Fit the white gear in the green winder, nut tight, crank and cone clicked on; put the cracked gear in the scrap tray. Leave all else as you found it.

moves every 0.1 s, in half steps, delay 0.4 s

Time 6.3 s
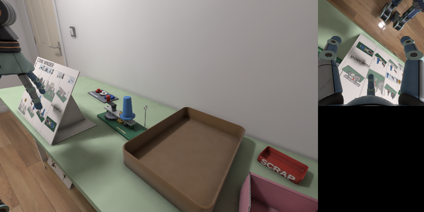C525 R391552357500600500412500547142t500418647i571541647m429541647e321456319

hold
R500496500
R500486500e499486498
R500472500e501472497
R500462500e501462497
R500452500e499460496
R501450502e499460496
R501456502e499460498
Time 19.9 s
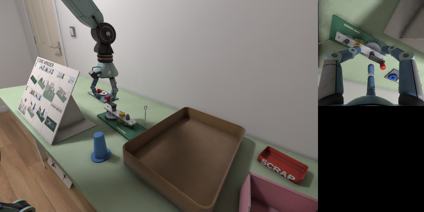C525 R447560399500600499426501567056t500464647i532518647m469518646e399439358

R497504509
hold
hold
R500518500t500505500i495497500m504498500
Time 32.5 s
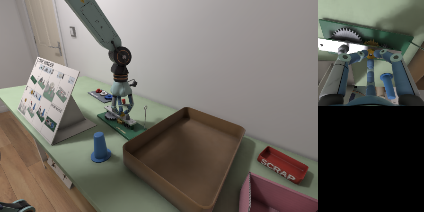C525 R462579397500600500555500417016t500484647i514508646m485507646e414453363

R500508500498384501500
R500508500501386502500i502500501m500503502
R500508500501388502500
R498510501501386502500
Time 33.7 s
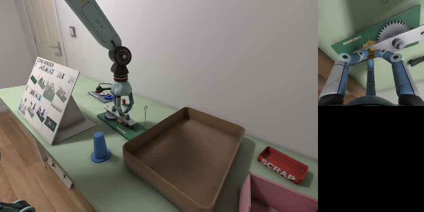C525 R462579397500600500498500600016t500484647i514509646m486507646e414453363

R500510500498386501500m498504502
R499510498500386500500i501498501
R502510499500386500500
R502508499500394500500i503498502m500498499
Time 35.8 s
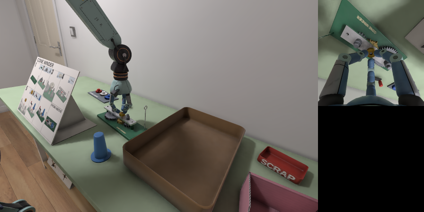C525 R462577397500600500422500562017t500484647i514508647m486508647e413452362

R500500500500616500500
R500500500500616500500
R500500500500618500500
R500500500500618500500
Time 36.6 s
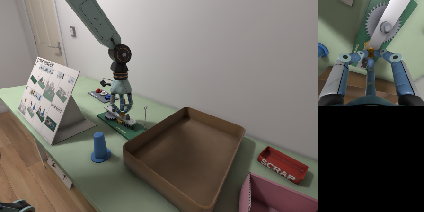C525 R462577397500600500579500562017t500484647i514508647m486508647e413452362

R502500499500616500500
R500500500500616500500
R498500501499618498500
R500500500499616498500
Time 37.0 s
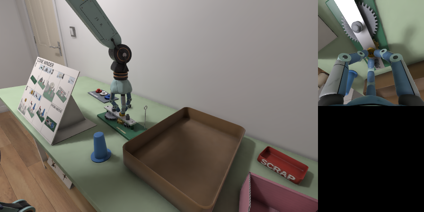C525 R462577397500600500599500488017t500484647i514508647m486508647e413452362

R500500500500616500500
R500500500500618500500
R500500500499618498500
R500502500499608498500
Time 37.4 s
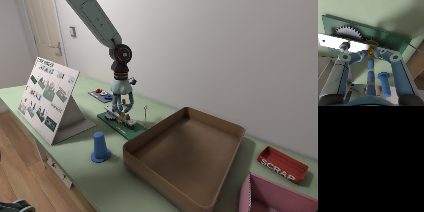C525 R462577397499600500553500415017t500484647i514508647m486508647e413452362

R500510500500568500500
R500518500500514500500
R500514500500454500500
R500508500500406500500
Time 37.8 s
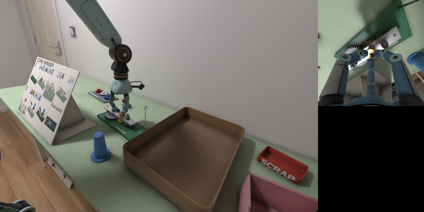C525 R462577397500600500467500406017t500484647i514508647m486508647e413452362

R502508499500384500500i500499499
R502508499500380500500m500502501
R502508499500380500500
R500508500500380500500m500503502
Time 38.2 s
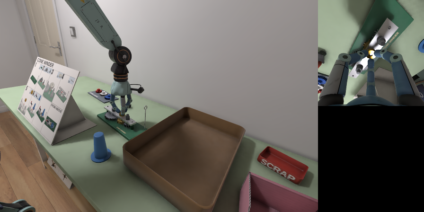C525 R462579397500600500444500417017t500484647i514509647m486507646e414453363

R501508502500380500500i500498500
R503508501500380500500m500504502
R502508499500382500500
R500508500501380502500
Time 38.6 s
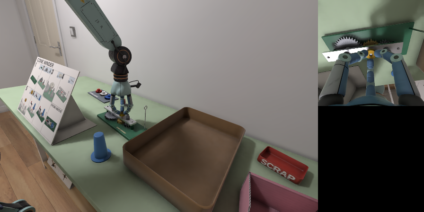C525 R462579397500600500528500404017t500484647i514509646m486506646e414453363

R501508502501382502500m499505502
R501508502500380500500i499499500
R501508502500382500500
R500508500501380502500t500499500
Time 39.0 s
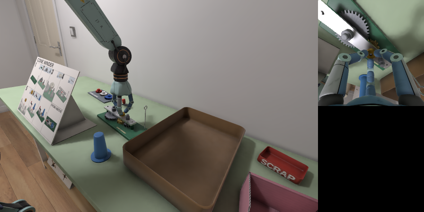C525 R462579397500600500593500462016t500484647i515508646m486507646e414453363

R500508500501380502500m499506503
R500508500501380502500
R500510500501380502500
R498510501498380501500t500501500i498499500m498506503
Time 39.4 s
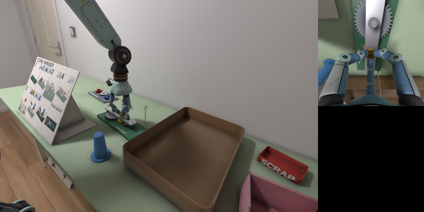C525 R462579397501600500587500548016t500484647i515508647m486507646e414453363

R498510501498380501500m497507503
R498510501499380503500
R500510500499378503500i498499499
R500510500498382501500
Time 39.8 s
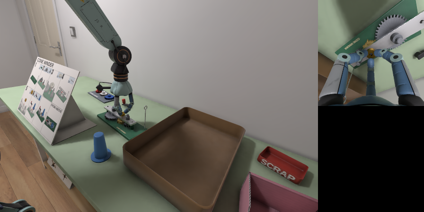C525 R463579397500600501517499599017t500483647i515508647m487507646e414453363

R497510499500382500500i497499499m496507503
R497510499500380500500
R499510498498382501500
R500510500498388501500
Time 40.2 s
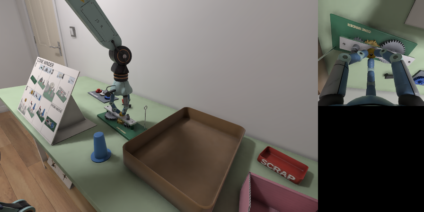C525 R462578397500600500433500574016t500484647i515508647m487508646e414453363

R498500501498428501500i498498498m496506502
R497492499
R499490498i499499499m498502500
R500494500500498500500i501500501m502496499
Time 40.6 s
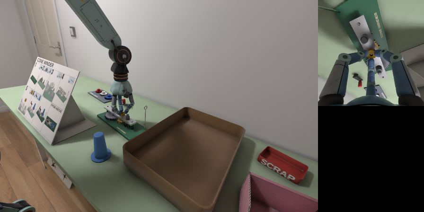C525 R462578397500600501400500495017t500484647i514509647m486508647e414453363

Rm503495498
hold
R500500500500508500500
R500500500500550500500
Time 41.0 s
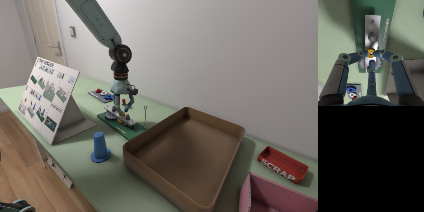C525 R462577397500600500406500465019t500484647i513507645m483514648e413452362

R500500500500594500500m500499500
R500500500500612500500
R500500500499616498500
R500500500499618498500
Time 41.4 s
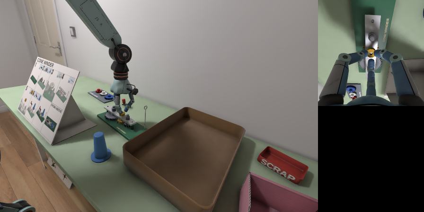C525 R462577397500600500406500466017t500484647i514508647m485509647e413452362

R500500500500618500500
R500500500500618500500
R500500500500618500500
R500500500500618500500
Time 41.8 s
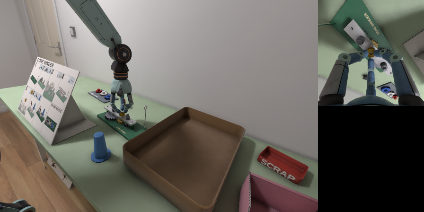C525 R462577397500600500406500533017t500484647i514508647m485508647e413452362

R500500500500616500500
R500502500500616500500
R500500500500618500500
R500500500502618499500
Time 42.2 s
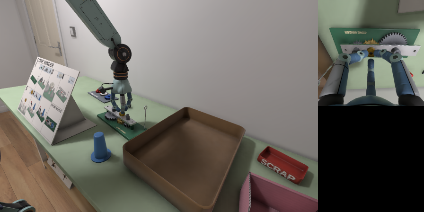C525 R462577397500600500478500598017t500484647i514508647m485508647e413452362

R500500500502616499500
R499500498500618500500
R501500497500618500500
R500500500500618500500
